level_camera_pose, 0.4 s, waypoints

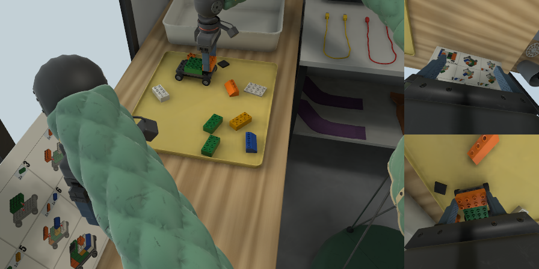R 6 707 1009, 0 100 0, -31 0 -95, 62. L -170 492 350, 0 100 0, -20 0 -98, 110. Camera 780, -2 73 69, 100 3 0
R502677502500600500469500405062 L458623337500600500480500402110

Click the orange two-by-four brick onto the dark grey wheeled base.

R501680502500600500469500405050
